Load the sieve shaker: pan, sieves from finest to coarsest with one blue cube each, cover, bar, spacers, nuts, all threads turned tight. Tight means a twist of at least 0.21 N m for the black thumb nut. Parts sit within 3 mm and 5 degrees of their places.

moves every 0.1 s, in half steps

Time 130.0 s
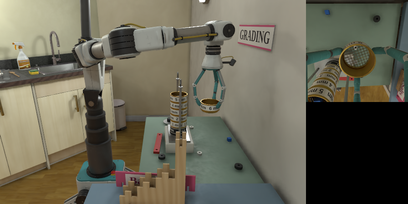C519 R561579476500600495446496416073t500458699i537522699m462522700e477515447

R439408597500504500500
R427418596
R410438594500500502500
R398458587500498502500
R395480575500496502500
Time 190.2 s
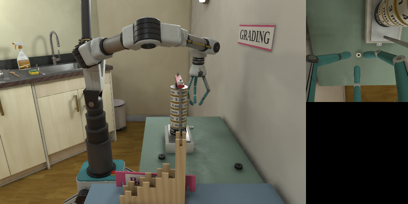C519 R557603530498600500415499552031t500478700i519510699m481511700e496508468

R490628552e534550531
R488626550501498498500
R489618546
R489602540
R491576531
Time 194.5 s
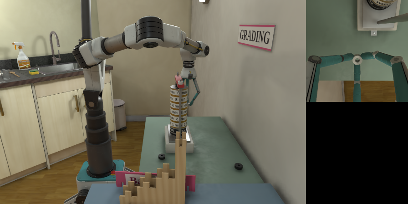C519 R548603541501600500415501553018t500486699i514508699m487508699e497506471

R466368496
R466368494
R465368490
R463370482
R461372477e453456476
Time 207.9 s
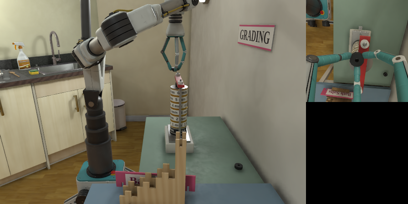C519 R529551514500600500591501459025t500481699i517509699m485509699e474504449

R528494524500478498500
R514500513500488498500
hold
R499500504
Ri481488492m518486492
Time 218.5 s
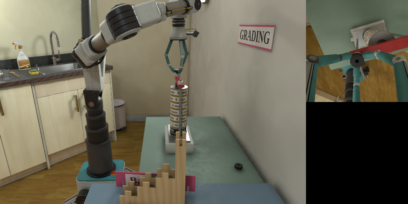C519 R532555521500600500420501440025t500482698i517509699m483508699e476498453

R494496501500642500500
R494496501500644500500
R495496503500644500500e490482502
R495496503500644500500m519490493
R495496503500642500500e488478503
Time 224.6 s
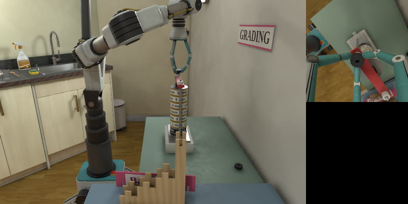C519 R532555521499600500531501405025t500481698i517508699m484509699e479503453

R496496501500642500500e487484497
R496496501500642500500
R496496501498644500500
R496496501498644500500e489484498
R494496501500644500500
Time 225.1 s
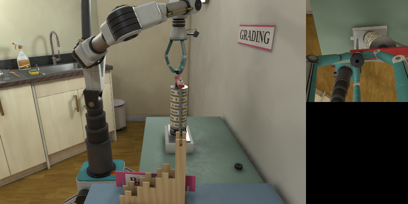C519 R532555521500600500434500425025t500481698i517508698m484509699e477499453

R494496501500644500500e485480499
R494496501500642500500
R494496501500642500500
R494496501500642500500e488482501
R494496501500644500500
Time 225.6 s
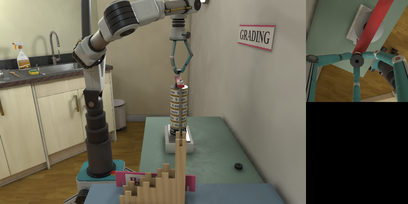C519 R532555521500600501402500519025t500481698i516509698m483509699e474495453

R495496503500644500500
R495496503500644500500t500514496i481494493m519489492e491480504
R497496503500642500500
R497496503500642500500
R497496503500642502500t500508498i487498496m514492495e489478507
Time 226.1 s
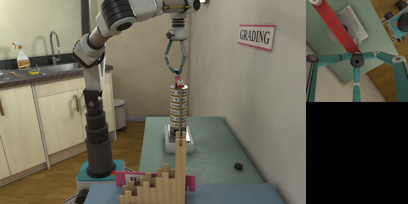C519 R532555520501600500467500595025t500482698i516509698m482509699e472490454

R497496505500640502500i488497496
R497496505500620500500
R497496505500590500500t500506498i490497497m511494496
R497496503500534500500t500502499i497499499m504498499
R499496502500480500500t500499500i500501500m499500500
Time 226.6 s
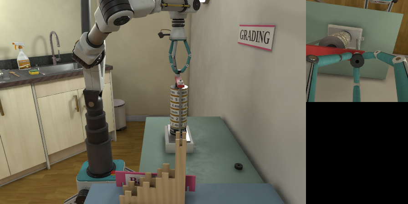C519 R531555521500600500543500590027t500481698i516510699m482509699e471486456

R499498502500424500500t500499500i501501500m499501500e505514495
R499498502500388500500t500499500i501501500m499501500
R497498503500366500500t500498500i502501500m499502500
R497498503500360500500t500494500i505502500m496504500
R498498500500358498500t500492500i507503500m494504500e508526490
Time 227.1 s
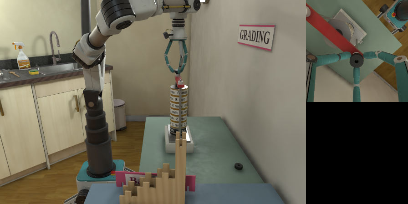C519 R531555521500600500470500595034t500477699i519512699m479511699e473490455

R498498500500358498500t500494501
R497496503500358498500i504502501m498502500
R497498503500356500500
R499498502500356500500e506522492
R499498502500356500500t500499500
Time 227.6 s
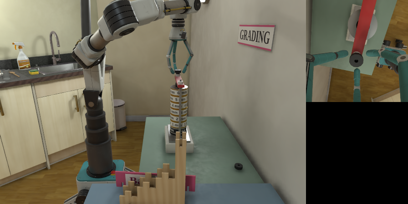C519 R531555521500600501402500522047t500471700i526515700m474515699e475495453

R499498502500358498500
R497498503500358498500
R498498500500358498500e507522494
R497498503500356500500
R497496503498356500500
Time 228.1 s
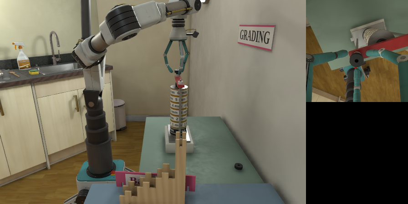C519 R531555521500600501432500427047t500470700i526515700m474515699e477499452

R497496503500356500500e508518498
R499498502500358500500
R499498502500358500500
R499498502500358498500e505518497
R499498502500358498500
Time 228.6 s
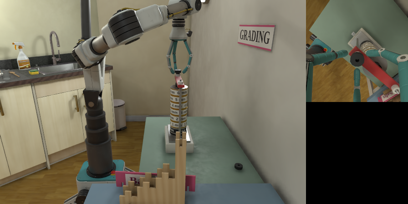C519 R531555521499600500529500404047t500470700i526515700m474515699e479503453

R497498503500356500500
R497498503500356500500e505518497
R499498502500356500500
R499496502500358500500
R496496501500358500500e503516497
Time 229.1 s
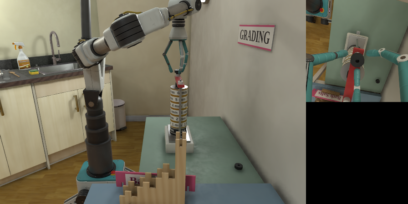C519 R531555521500600500597500478047t500470700i526515700m474515699e480506452

R496498501500362500500t500503500i497498500m502499500
R499498502500380500500t500508500i493495500m507496500
R499498502500406500500t500512500i489493500m510494500
R499498502500442500500t500512500i489494500m510494500
Rt500503499i496498499m503498499
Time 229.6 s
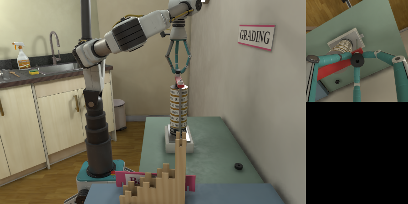C519 R532555521499600500584500555028t500481700i517510700m482510700e482509452

Rt500505497i491494495m509496496
Rt500511495i484489492m518492493
Rt500514495i480487491m521490492
R497496503m520491493
hold
Ri481487492m520492493
R497494503
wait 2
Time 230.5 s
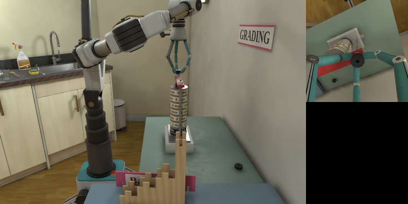C519 R532555521499600500582500558025t500482698i517510699m483509699e482509452

R497494503498522499500e493490498
R497494503498550499500
R497494503500586500500
R497494505500614500500
R497494505500634500500e491490496
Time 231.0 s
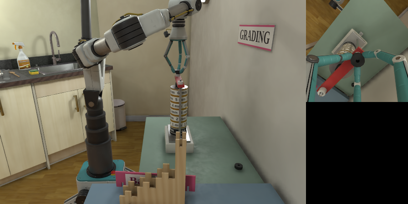C519 R531555521499600500599501510025t500482698i518509699m485510699e481507452

R497494505500640500500
R497494505500642500500
R499494502500644500500i478489492e488488495
R499494502500644500500
R499494502500644498500
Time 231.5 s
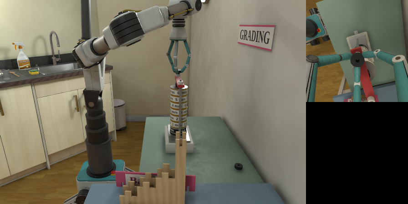C519 R531555521499600500559501419025t500482698i518509699m484510699e480504453

R499496502500644498500e486486495
R499494502500644500500
R498494500500644500500t500513496i478491492m518491493
R498494500500642500500e487484497
R498496500500642500500
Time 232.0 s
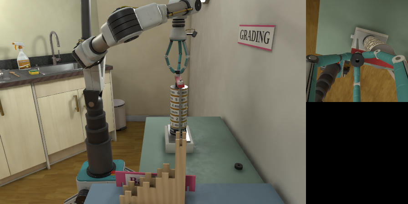C519 R532555521500600500460500408025t500482698i517509699m484509699e478501453

R498494500500642500500
R496496501500644500500e487484499
R496496501500644500500
R496494501500644500500
R496494499500644500500e488482501
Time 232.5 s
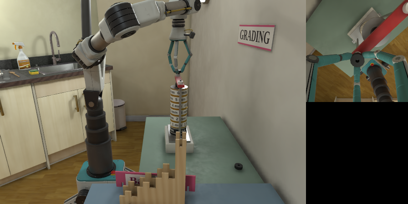C519 R532556521500600501401500488025t500482698i517509699m484509699e476497453

R496496499500642500500
R494496501498642500500
R494496501500642500500e491480504
R494494501500644502500
R494494501500644500500
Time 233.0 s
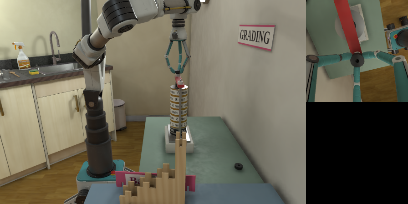C519 R532556521500600500440500580025t500482698i517509699m484509699e473492454

R494496501500644500500e489478505
R494496501500642500500
R495494503500640500500
R495496503500620502500e489480507
R495494503500590502500t500509498i484492495m515493495
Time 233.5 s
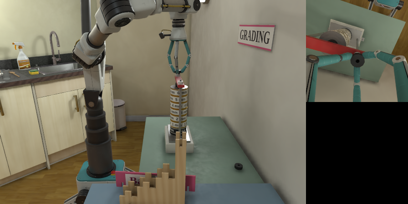C519 R532556521500600500533500594025t500482698i517510699m484509699e471488455

R495494503500534500500t500503499i494497498m505498498
R495494503500478500500t500499500i501500500m499500500
R495496503500424500500t500499500i501501500m499501500
R497496503500388500500t500498500i502501500m499501500
R497498503500368500500t500498500i502501500e510526489
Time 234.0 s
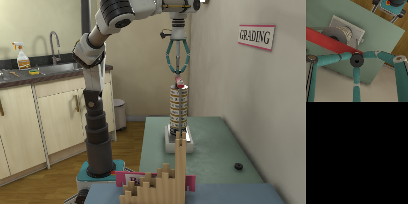C519 R531555521500600500500500600031t500479698i519511699m480510699e472488455

R499498502500360498500t500494500i505502500m496503500
R499498502500358498500t500492500i506503500m494504500
R497498503500356500500t500494501i505503500e508526490
R499498502498358500500t500497501
R499498502500358500500t500499501m499501500
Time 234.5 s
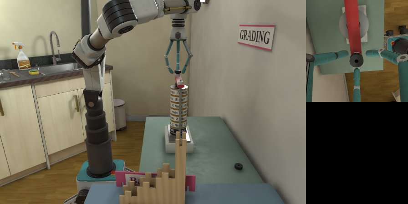C519 R532555521500600500414500551046t500471699i525515699m474514699e474493454

R499498502500358498500t500499500e509524494
R496498501500356498500
R498498500500356498500
R497496503500358500500e507522494
R499498502500358500500
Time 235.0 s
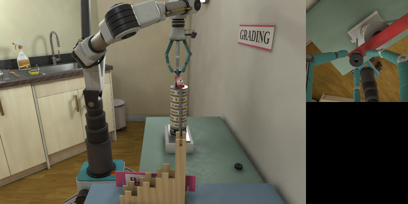C519 R531555521500600501412500452047t500470699i526515699m474515699e476498453

R499496502500358500500
R497498503500358498500e505518495
R497498503500358498500
R497498503500356500500
R499498502500356500500e505518497
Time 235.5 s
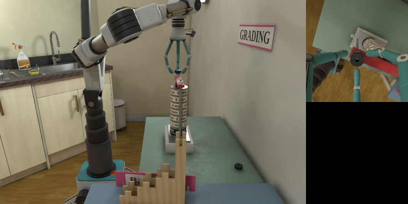C519 R531555521500600501498501400047t500470699i526515699m474515699e478501452

R499498502500358500500
R499496502500358498500
R497496503500358498500
R499498502498358500500e505516497
R499498502498358500500
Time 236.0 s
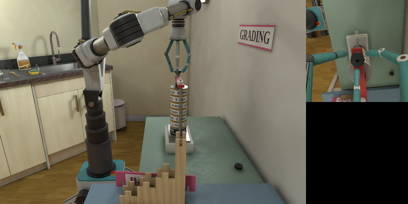C519 R531555521500600500585500447047t500470699i526515699m474515699e480505452

R499498502500356500500
R497498503500356500500e503518495
R496498501500360500500t500502500i498499500m502499500
R497496503500380500500t500508500i493496500m507496500
R497496505500408500500t500512500i490494500m510494500
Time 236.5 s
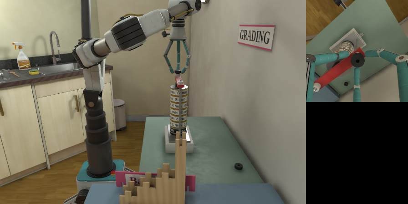C519 R531555521500600500591500541036t500476699i521512699m479512699e481508452

R499498502500444500500t500512500i490494500m510494500
Rt500501499i498499499m503499499
Rt500503498i493495497m509497497
Rt500509496i486491494m515493494
Rt500511496i483490493m517491493
hold
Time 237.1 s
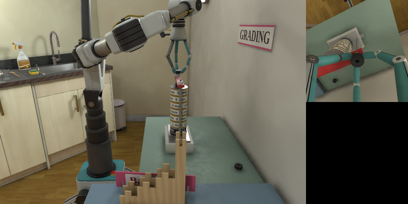C519 R532555521500600500582500557026t500482698i517510699m482509699e482509452

R497496503500510500500i484490494
R497496503500532500500t500511497i484490494m517491494e493492498
R497496503500562500500i483490494
R497496503498594500500
R497496503500616500500
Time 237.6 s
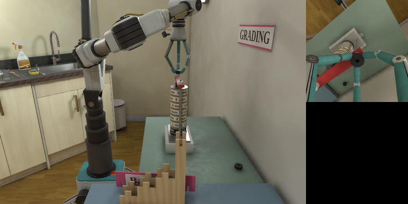C519 R532555521500600500595500530026t500482698i517510699m483510699e481507452

R497496503500628500500e491490496
R497496503500632500500
R497496503500634500500
R497498503500634500500e489488497
R499496502500634500500i481491493m516489494
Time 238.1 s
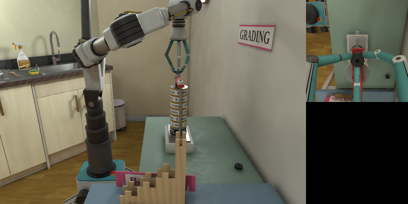C519 R531556521499600500580501440026t500482698i518510699m483510699e480505452

R499496502500634500500
R499496502500634500500e491488498
R497496503500634500500
R496496501500634500500
R496498501500634500500e489486498
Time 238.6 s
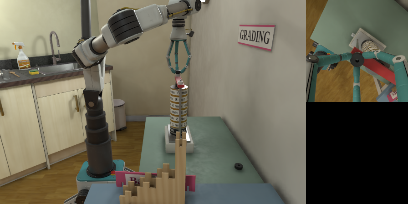C519 R532556521500600501495501400026t500482698i517510699m483509699e478502452

R496498501498634500500i481492493m515490494
R497496503498632500500
R497496503500632500500t500514495i479491492m518489493e489486498
R496498501500632500500t500517494i476490491m521488491
R496496501500634500500i477489491
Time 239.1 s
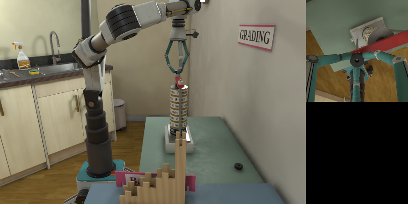C519 R532556521500600500415500448025t500481698i516510698m483508698e476498453

R496496501500634500500i476489491m523487491e487484499
R497496503500634500500t500519494i475488490m524486490
R496496501500630500500t500518494
R497496503500624500500
R496496501500616500500e490486500
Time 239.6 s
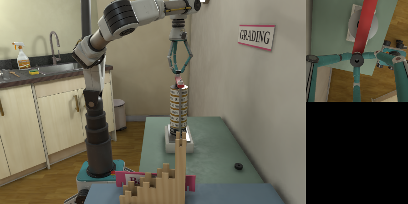C519 R532556521500600500408500540025t500482698i516509698m483509698e475495453

R496496501500606500500
R496496501500598500500
R494496501500588500500
R494496501500578500500i472491489m522484490e492488502
R494496501500568500500i471492489m520482490
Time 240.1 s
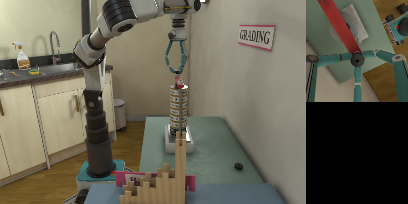C519 R532556521501600500455500589025t500482698i519507699m485511698e473492454

R492496502500556500500
R492496502500546500500i469494489m518480491
R492496502500532502500
Ri468496489m517479491
hold
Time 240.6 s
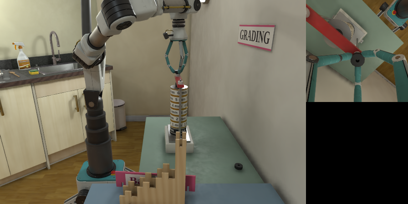C519 R532556521500600500484500599025t500482698i519506699m486511698e472490454

Rm517478491
Ri468497489m517478490
hold
Rt500513495i478493492m514486493
Rt500504499i491499498m505494498
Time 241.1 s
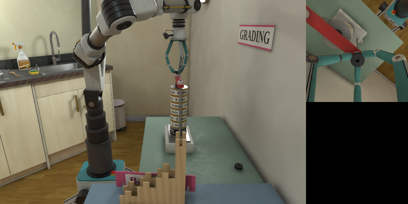C519 R532556521500600500485500599025t500482698i519506699m485510698e472490454

Rt500499500i501500500m500501500
Rt500499500i501501500m499501500
Rt500499500i501502500m499500500
Rt500499500i502502500m499500500
Rt500495500i505504500m495502500
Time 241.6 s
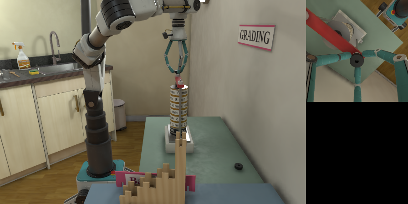C519 R531555521500600500485500599032t500478698i521508699m481513699e472490454

Rt500491501i505505501m493503500
R499498502i504505501m493503500
Rt500497501m497501500
R499498502500498498500i501502500
R499498502500478498500
